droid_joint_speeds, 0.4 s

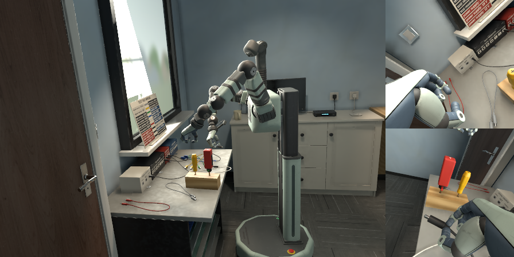R joints 106 30 57 124 15 5 -45, 345 45 161, -39 32 -86, 63 78 0, 0, tips 14 30 90, 16 45 92, 5 37 54, -8 36 48. L joints 162 25 -32 106 -26 -24 -31, 481 385 306, -3 -17 -98, -99 16 0, 10, tips 15 -24 90, 14 -55 91, 5 -37 62, -8 -34 56. Torso joints 734. Base. Camera 341 1750 739, 8 -96 -25, -99 -6 -8

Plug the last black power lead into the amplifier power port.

[0.17, 0.70, -0.19, 0.12, 0.10, -0.19, -0.21, 1.00, 0.000, 0.000, 0.000, 0.000, 0.000, 0.000, 0.000, 0.000, 0.000, 0.000, 0.000, 0.000, -0.01, 0.00, 0.00, 0.01, 0.00, 0.01, -0.01, 0.89, 0.000, 0.000, 0.000, 0.000, 0.000, 0.000, 0.000, 0.000, 0.000, 0.000, 0.000, 0.000, 0.005, 0.000, 0.000, 0.000]
